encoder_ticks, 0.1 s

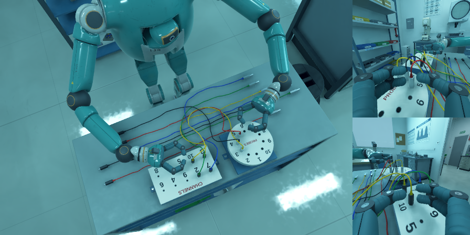R joints 52 45 -34 74 137 -39 2, 633 -103 110, 43 89 -11, 90 -43 7, 17, tips 0 -18 130, 12 17 131, -12 17 131. L joints 48 52 -30 80 141 -41 1, 613 152 136, 44 -89 -10, -90 -43 -9, 17, tips 0 18 129, 12 -17 130, -12 -17 130. Torso joints 456. Base. Camera 863 -158 1121, -37 8 -93, 37 93 -7
2639,2560,1660,2892,3612,1605,2065,17,0,-18,130,12,17,131,-12,17,131,2591,2643,1703,2957,3649,1578,2065,17,0,18,129,12,-17,130,-12,-17,130,456,0,0,2048

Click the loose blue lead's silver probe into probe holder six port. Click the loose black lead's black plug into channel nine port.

2658,2654,1622,2944,3584,1591,2134,18,0,-17,130,12,16,130,-12,17,131,2607,2734,1673,3000,3624,1565,2130,17,0,18,129,12,-17,130,-12,-17,130,456,0,0,2048
